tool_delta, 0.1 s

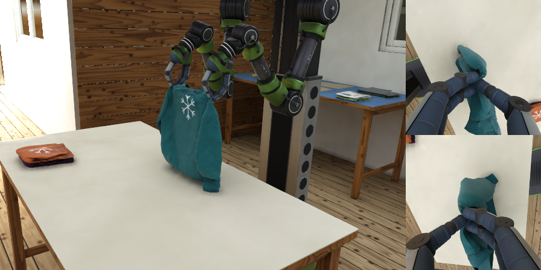R -97 262 1487, -15 98 -13, 83 20 52, 0, tips 0 -18 142, 12 -7 143, -12 -5 144. L 46 263 1297, -15 98 -13, -95 -18 -27, 0, tips 0 11 144, 12 -1 146, -12 -2 146. Base. Camera 609, 1 30 95, 100 -3 0

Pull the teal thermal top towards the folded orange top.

R499479527497500499500t500516493i500490494m500488493 L506518527504498500500t500479489i500517490m500516491 B500500500
